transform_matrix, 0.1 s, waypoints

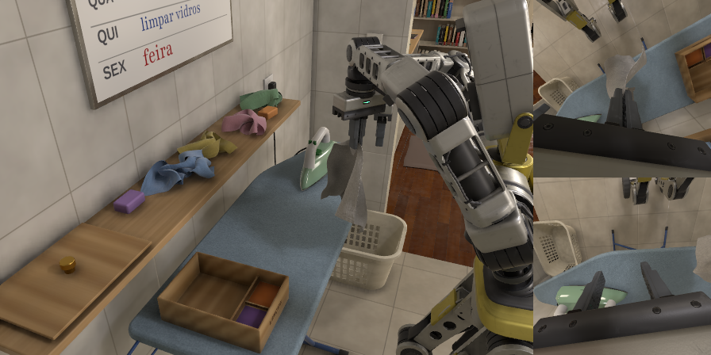R 320 -261 1112, 0 0 -100, -11 99 0, 58. L 353 2 1210, 0 0 -100, 72 70 0, 2. Base. Camera 236 941 1653, 30 -81 -50, -94 -33 -2
right matrix: -0.994 -0.113 0.001 0.320 -0.113 0.994 0.005 -0.261 -0.001 0.005 -1.000 1.112; gripper: 0.058
left matrix: -0.699 0.715 0.002 0.353 0.715 0.699 0.000 0.002 -0.001 0.001 -1.000 1.210; gripper: 0.002
base: 0.000 0.000 0.000

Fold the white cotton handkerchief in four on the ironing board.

right matrix: -0.994 -0.113 0.001 0.321 -0.113 0.994 0.005 -0.261 -0.002 0.004 -1.000 1.111
left matrix: -0.751 0.661 0.002 0.350 0.661 0.751 0.000 0.002 -0.002 0.002 -1.000 1.209; gripper: 0.005
